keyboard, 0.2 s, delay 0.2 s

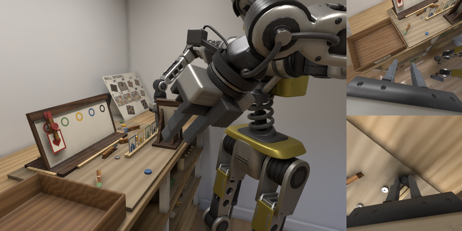R -64 369 1130, 0 100 1, 84 -1 54, 23. L 13 131 344, -48 78 39, 81 23 54, 34. Base. Camera 406, 1 27 96, 100 -2 0

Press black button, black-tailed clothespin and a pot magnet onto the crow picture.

R> a14 r11 s27 q3 x23
